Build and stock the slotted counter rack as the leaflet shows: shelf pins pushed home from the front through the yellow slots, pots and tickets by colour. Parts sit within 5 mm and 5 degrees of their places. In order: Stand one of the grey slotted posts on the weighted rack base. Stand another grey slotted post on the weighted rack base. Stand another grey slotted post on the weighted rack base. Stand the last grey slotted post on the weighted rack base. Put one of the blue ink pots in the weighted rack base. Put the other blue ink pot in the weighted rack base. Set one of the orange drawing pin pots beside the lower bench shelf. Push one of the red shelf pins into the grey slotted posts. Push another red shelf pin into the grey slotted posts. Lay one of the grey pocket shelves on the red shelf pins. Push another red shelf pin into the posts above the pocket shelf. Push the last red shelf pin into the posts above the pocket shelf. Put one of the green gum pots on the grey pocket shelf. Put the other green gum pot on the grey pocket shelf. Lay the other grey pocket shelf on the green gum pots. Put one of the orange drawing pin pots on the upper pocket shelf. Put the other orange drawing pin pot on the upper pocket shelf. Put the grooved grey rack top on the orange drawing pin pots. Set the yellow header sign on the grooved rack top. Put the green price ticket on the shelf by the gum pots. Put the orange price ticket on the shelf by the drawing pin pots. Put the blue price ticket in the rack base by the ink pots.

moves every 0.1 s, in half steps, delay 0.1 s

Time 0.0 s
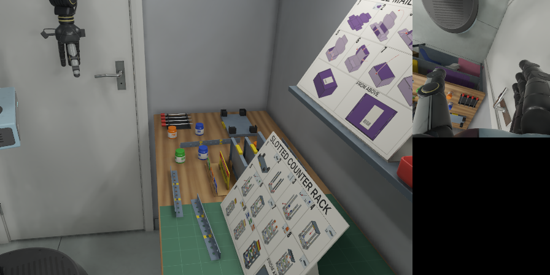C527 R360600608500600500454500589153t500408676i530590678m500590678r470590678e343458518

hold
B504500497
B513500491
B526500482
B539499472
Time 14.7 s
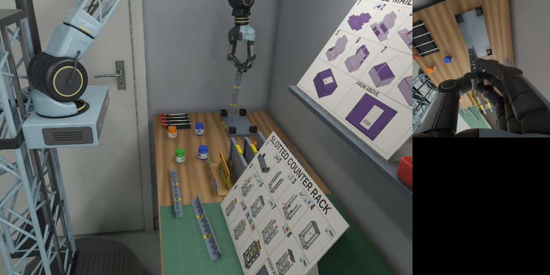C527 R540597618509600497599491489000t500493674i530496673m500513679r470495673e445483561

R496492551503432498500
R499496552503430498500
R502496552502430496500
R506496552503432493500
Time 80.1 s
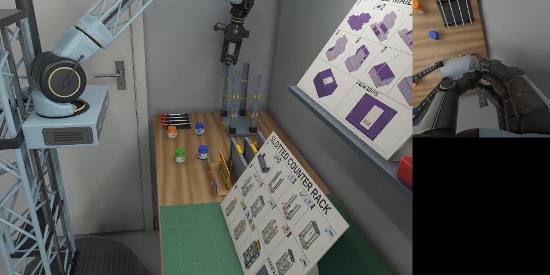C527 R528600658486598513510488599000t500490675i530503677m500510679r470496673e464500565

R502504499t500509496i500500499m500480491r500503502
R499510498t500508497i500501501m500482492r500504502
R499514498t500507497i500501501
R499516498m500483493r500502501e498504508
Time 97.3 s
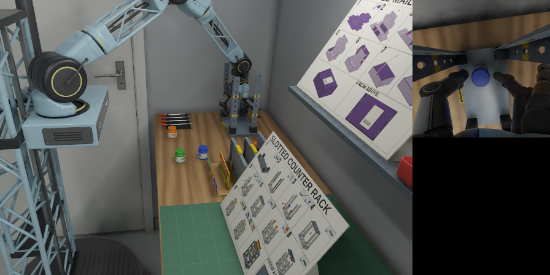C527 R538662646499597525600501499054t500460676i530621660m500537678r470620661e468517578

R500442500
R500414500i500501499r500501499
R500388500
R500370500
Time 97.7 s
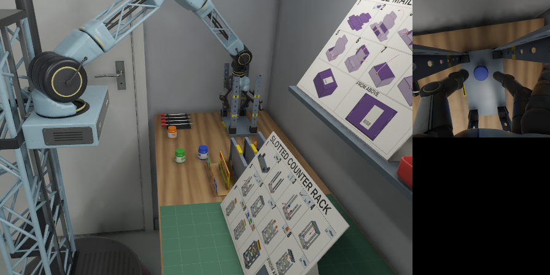C527 R539648646500597526600501499054t500460676i530624658m500537678r470624657e463508575

R497366499
R498362501e456442481
R500358500
R495368496498498501500
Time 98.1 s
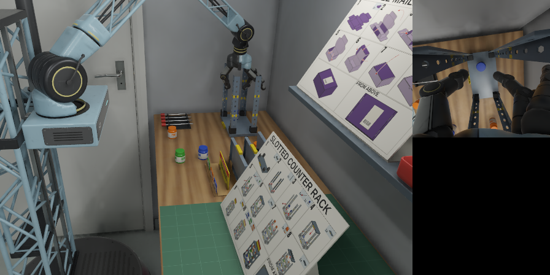C527 R538620646500597526600500499054t500460676i530624657m500537678r470624657e454495570

R488392489494496499500
R473434477491490497500
R454480461487482495500
R439524445484476491500
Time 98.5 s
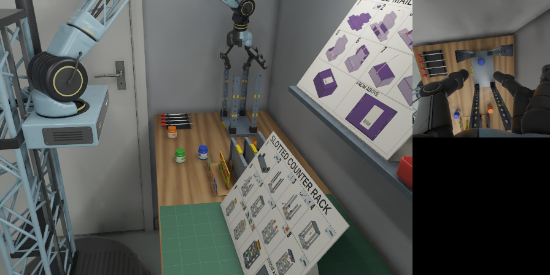C527 R536602644501597523600499502054t500460676i530624657m500537678r470624657e449488566

R427556436482472491500
R418574430478470489500
R413584426476468490500
R411586422476464490500
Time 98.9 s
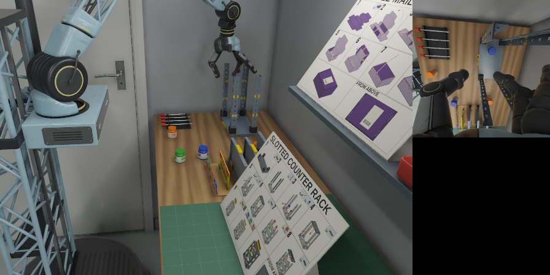C527 R522611631504599512598493521054t500460676i530624657m500537678r470624657e440481564

R410586421477460491500
R414586423477460491500
R420580424478460493500
R433574415479462495500e470502520
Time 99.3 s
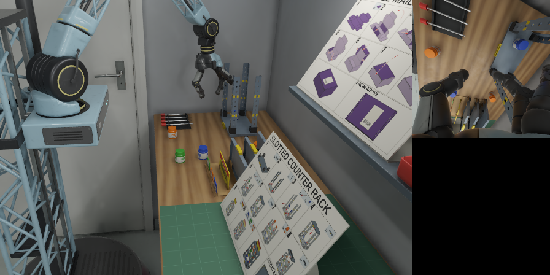C527 R504629614510599499588492547054t500460676i530624657m500537678r470624657e432478565

R452566400481466493500
R476556386484470494500
R497544379488476496500
R513538373491480497500
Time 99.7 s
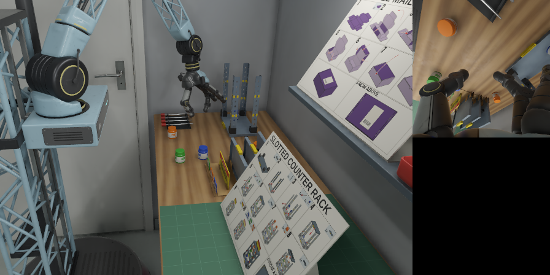C527 R494644592517598489571495570054t500460676i530624657m500537678r470624657e429478566

R520534366491484497500
R519532371491484497500
R517528387491486497500
R514522413493490497500
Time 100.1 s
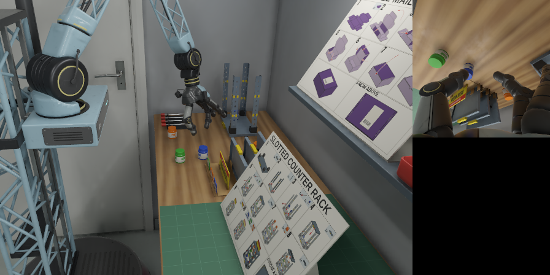C527 R498651565521597486562498579054t500460676i530624657m500537678r470624657e436479563

R510514440496494498500
R507508464497496499500
R500504483497498499500
hold
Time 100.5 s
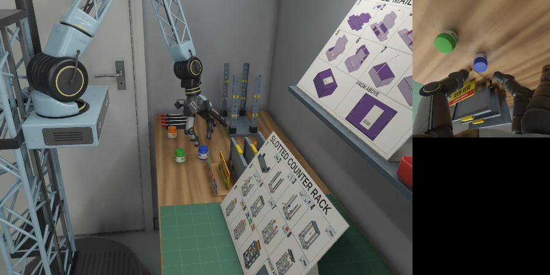C527 R500653554522596485558500582054t500460676i530624657m500537678r470624657e439480562

hold
hold
R503506501
R503516501t500502500m500498500
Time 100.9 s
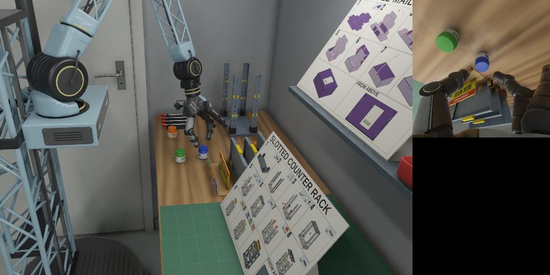C527 R500654554522596484558500582054t500460676i530624657m500537678r470624657e439481563

R503530501t500501500
R502538499t500504499i500498502m500493498r500498502
R500542500t500501500i500501500m500499500r500501500
R500540500t500502500m500498500
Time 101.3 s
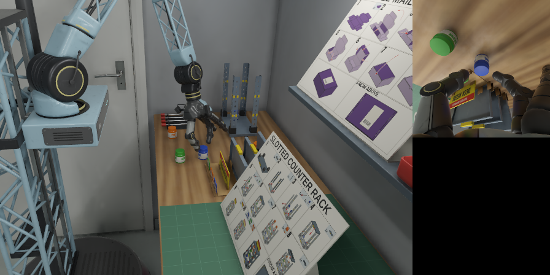C527 R500660554522596484558500582048t500462675i530624658m500533677r470624658e443486568

R500530500t500506499i500496503m500492499r500497502
R500520500t500500501i500499500m500500501r500499500
Rt500500501i500503497m500503501r500503497
R500504500i500503497r500503497
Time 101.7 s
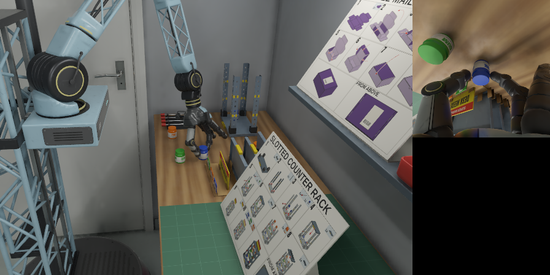C527 R500666554522596484558500582044t500464676i530619662m500531678r470619662e446490571

Rm500502500
Rt500504500i500505496m500495500r500504496
Rt500506500
Rt500506500m500495500
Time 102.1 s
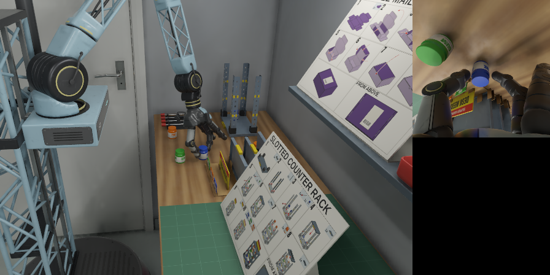C527 R500666554522596484558500582046t500464676i530618663m500533678r470618662e446490571

Rt500506500m500494500
Rt500501499m500498499
Rt500506498i500500499m500491497r500504496
Rt500511496i500497503m500483494r500500499
Rt500514496i500493506m500479493r500496503
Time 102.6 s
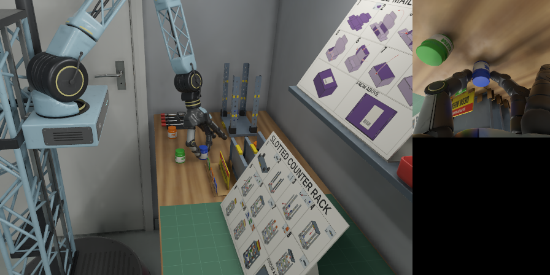C527 R500666554522596484558500582036t500469676i530621660m500528678r470619662e446490571

Ri500492506r500495504
Rt500514496i500492506r500496503
Ri500494505r500497502
Ri500493504
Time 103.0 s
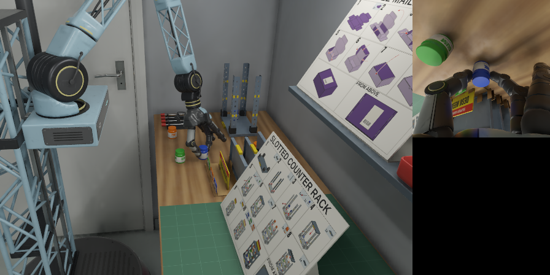C527 R500666554522596484558500582034t500470676i530612667m500527678r470610669e446490571

Ri500496503r500499500
R500494500
R500484500
R502464503
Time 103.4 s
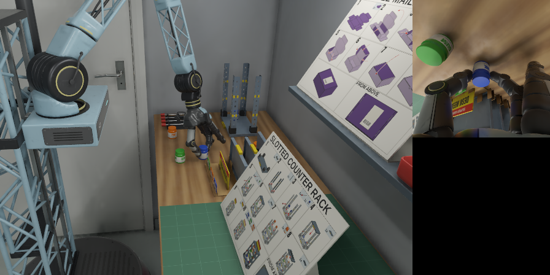C527 R500665554522596484558500582034t500470676i530606671m500527678r470603673e445489570

R507444510500504500500
R512418521500508500500
R520394533500512500500
R528378541500514500500
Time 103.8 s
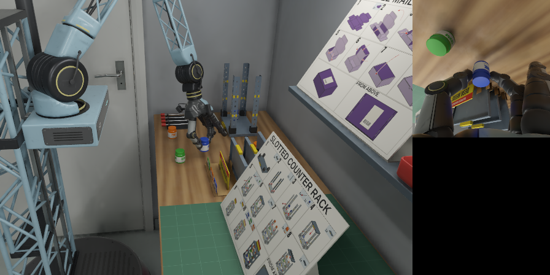C527 R502652557522596483561500580034t500470676i530607671m500527678r470602674e437479561

R530376545501518502500
R533376548501518502500
R535372551501518502500
R534368554498520501500
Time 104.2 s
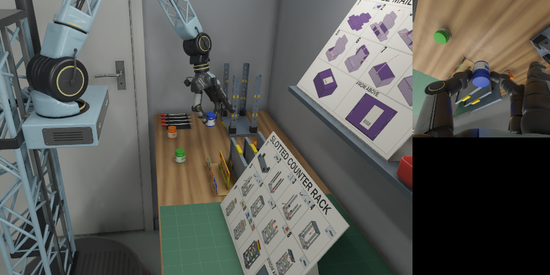C527 R508627566520596482569499572034t500470676i530608671m500527678r470602674e427469550

R534366554498520501500
R533368552500520500500
R534374550500518500500
R536382550498518501500
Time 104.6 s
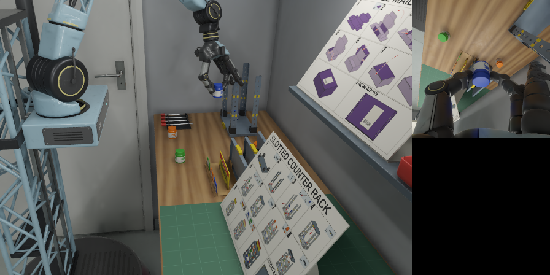C527 R515600577517596480579499562034t500470676i530608671m500527678r470602674e421465545

R539394558498518501500
R545420566500520500500e517520539
R550458575500518500500
R557502584497518499500
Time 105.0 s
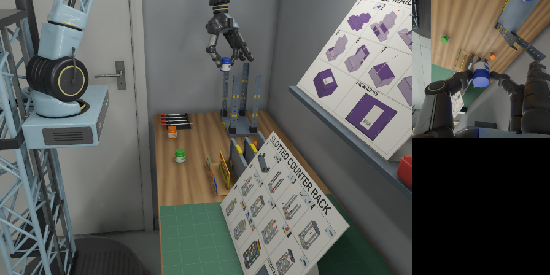C527 R523580589514596478586500551034t500470676i530608671m500527678r470602674e424468551

R562538595497518499500e579564570
R563558597499516498500e595572559
R563568590500516500500
R555576581502514499500
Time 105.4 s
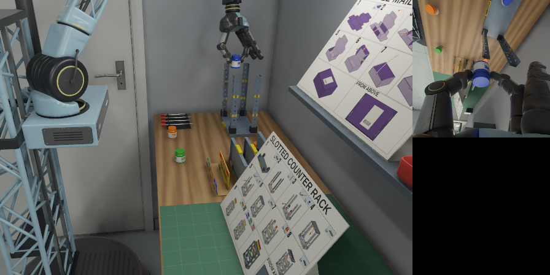C527 R533586606511596475591500542034t500470676i530608671m500527678r470602674e436478561

R539586565502510499500
R527596540501506497500
R514606517
R504618507
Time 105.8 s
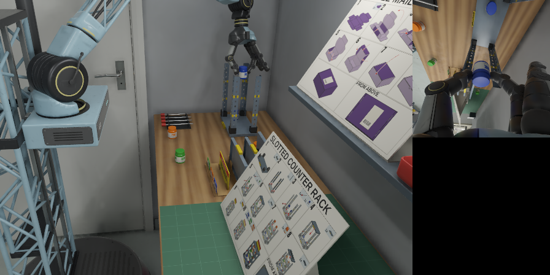C527 R542605619509596473594501534034t500470676i530608671m500527678r470602674e450496575

R501624502
R502622499
R502616499
R499612498
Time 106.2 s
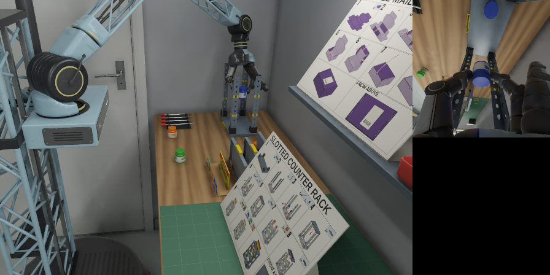C527 R543630620509596473594500534034t500470676i530608671m500527678r470602674e455506581

R499608498
R501598497
R502580499
R500558500
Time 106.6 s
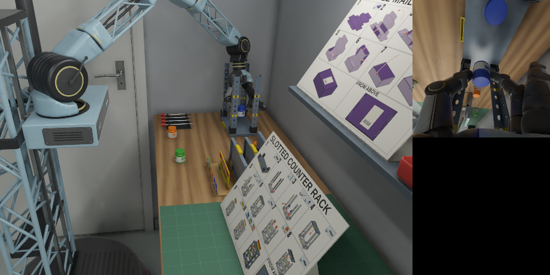C527 R543651619509596473594500534034t500470676i530608671m500527678r470602674e460517586

R500538500
R500522500
R499510498
hold
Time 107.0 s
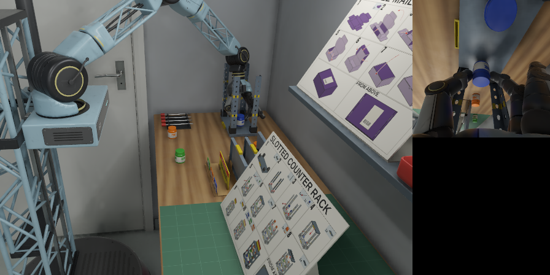C527 R543659620509596474594500534034t500470676i530608671m500527678r470602674e461520587

hold
hold
R500504500
R500508500
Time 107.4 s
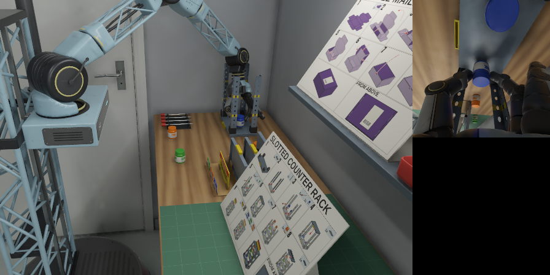C527 R543659619510596474594500534034t500470676i530608671m500527678r470602674e461520587

R500514500
R500516500498500501500
R500514500
R500510500
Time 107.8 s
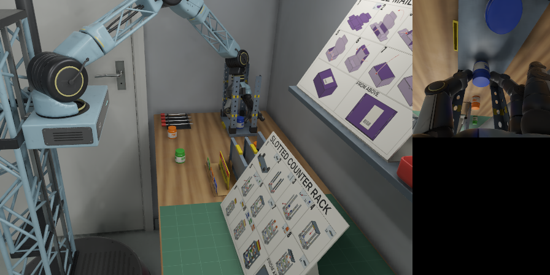C527 R543662620509596473594501534034t500470676i530608671m500527678r470602674e462522588

hold
hold
Rt500510497m500485495r500505497
R500500500t500503499m500495499r500502499
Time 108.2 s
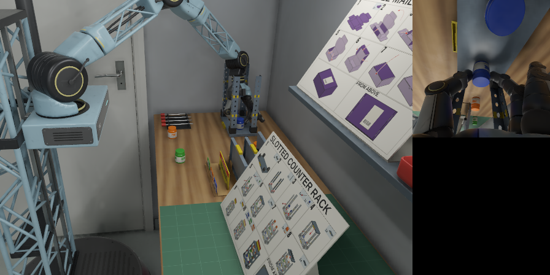C527 R543662620509596473594501534034t500470676i530608671m500527678r470602674e462522588

Rt500499500m500500501r500499500
Rm500501500r500499501
Rt500499500
Rm500501499
Rt500497500i500503498m500503500r500504498
Rt500493500i500508494m500507500r500510494
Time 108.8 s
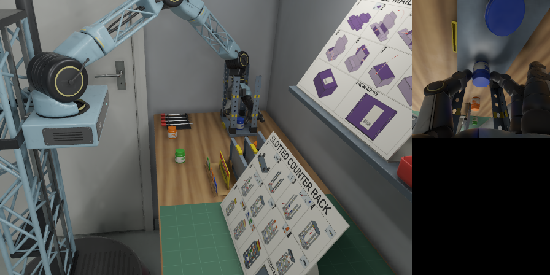C527 R543662620509596473594501534039t500468676i530608671m500530678r470603674e462523588

Rt500492500i500511492m500507500r500514490
R500492500t500495500i500510492r500510493e496494505
R500482500i500506495r500509493e496482505
R500468500i500505496r500508493e497468502
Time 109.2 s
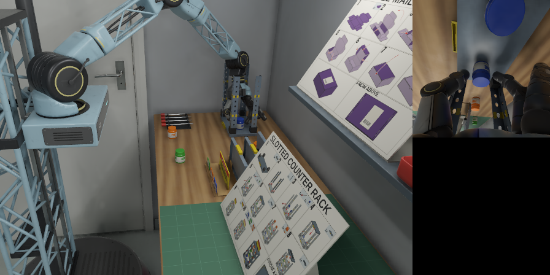C527 R543662620509596473594501534053t500461676i530616665m500537678r470616664e461521589

R501458497i500505496e499458498
R501446497e498450497
R500444500i500505495r500505496e498448497
R500450500i500505495e499452498
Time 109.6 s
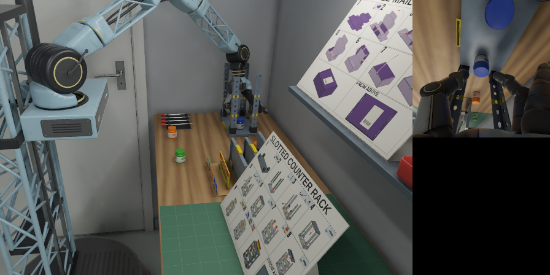C527 R543652620509596473594501534053t500461676i530620661m500537678r470619662e461512588

R500456500r500505496e500456500
R499456498i500505496r500504496e500456500
R499454498e500456500
R500458500i500505496e500458500
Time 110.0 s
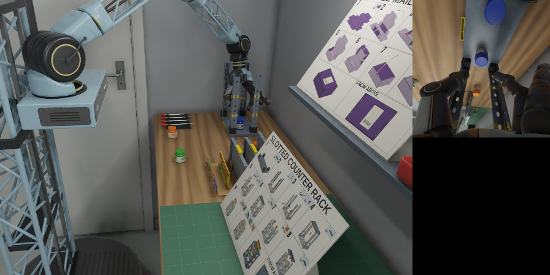C527 R543643620509596473594501534053t500461676i530621661m500537678r470624658e461502588

R500458500e500458500
R500458500e500458500
R500456500e500456500
R502456499e500456500
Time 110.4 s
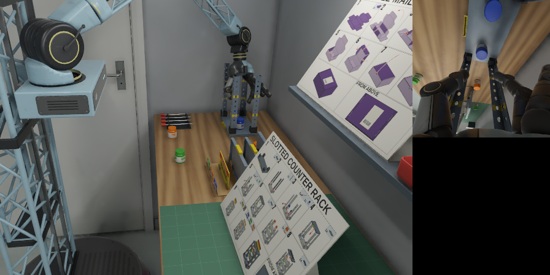C527 R543634620509596473594501534053t500461676i530625657m500537678r470625656e461494588

R502456499e500454500
R499454498e500454500
R499456498e500456500
R500464500e501462502
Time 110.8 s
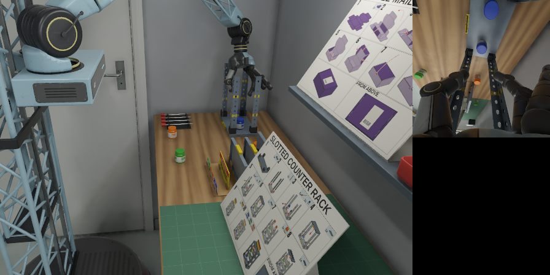C527 R543625620509596473594501534053t500461676i530625657m500537678r470625656e461484588

R500476500e502472503
Re501486502
hold
hold
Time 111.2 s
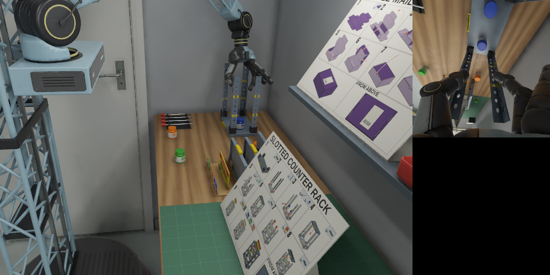C527 R542621620509596473594501534053t500461676i530625657m500537678r470625656e461481589

hold
hold
R500482500
R500462500
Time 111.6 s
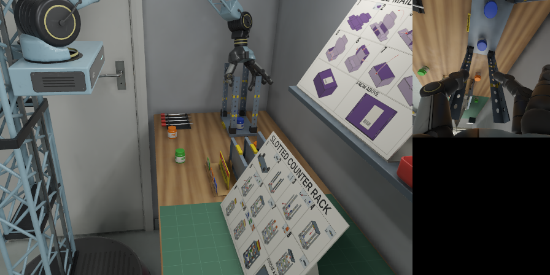C527 R543621620509596473594501534053t500461676i530625657m500537678r470625656e461480589

R499428498
R492404496502502499500
R474396494508508494500
R449404489515516490500
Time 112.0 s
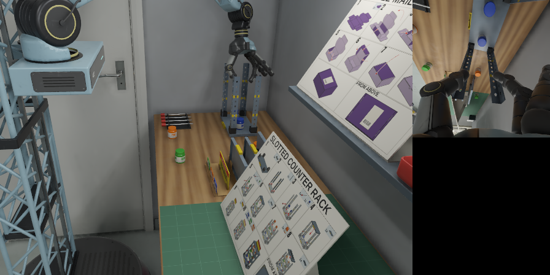C527 R542606619510596474594499533053t500461676i530625657m500537678r470625656e456468584

R425430486523524484500e416394465
R410456481529528483500e408398464
R399480479534534482500
R394502475538538484500
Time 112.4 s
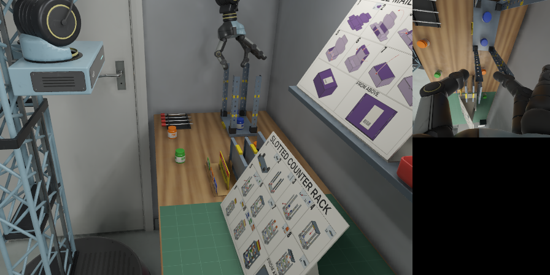C527 R529594617516598487597486518054t500461676i530625657m500537678r470625656e442452578

R392528472542542486500
R399558469545546491500
R411580468543546495500
R430580472534540501500
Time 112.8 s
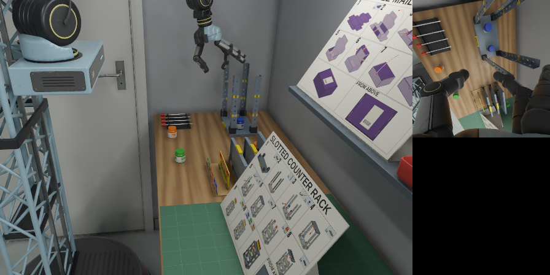C527 R505601611527596511595476478054t500461676i530625657m500537678r470625656e432439568

R447568478527530504500
R454558483525526505500
R453562481524526508500e590528461
R439582478526528509500e600548473
